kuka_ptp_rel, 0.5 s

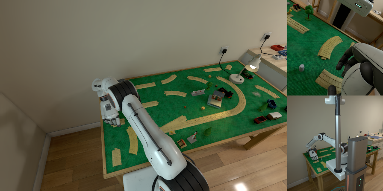R joints -20 67 60 -141 -111 54, 585 168 774, 1 -16 -99, -100 -6 0, 30, tips 22 31 157, 23 102 158, 9 61 105, -14 57 94, -30 55 85. Torso joints 551. Base. Head -16 47. Camera 19 136 1617, 66 -19 -73, -27 -96 0

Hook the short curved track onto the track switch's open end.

PTP_REL {A1 -0.09, A2 1.08, A3 -0.75, A4 -0.19, A5 0.47, A6 -0.18}
